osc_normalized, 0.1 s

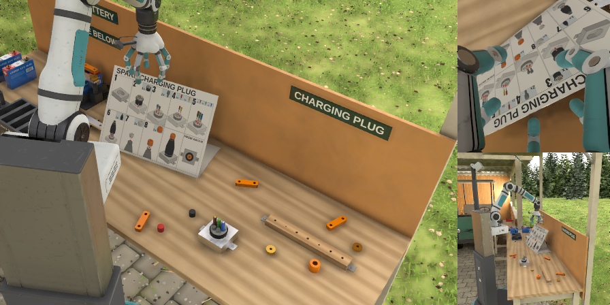R 571 -91 320, -7 2 -100, 96 -28 -7, 102, tips 0 -62 147, 52 -17 147, 35 48 147, -33 45 146, -53 -17 147. Base. Camera -841 -476 1207, 76 5 -65, 11 -99 5

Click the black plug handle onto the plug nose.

[0.080, 0.040, -0.009, 0.013, 0.040, -0.006, -0.05, 0.000, 0.015, 0.000, -0.021, 0.004, 0.000, -0.013, -0.017, 0.000, 0.014, -0.017, 0.000, 0.021, 0.007, 0.000, 0.000, 0.000, 0.000]
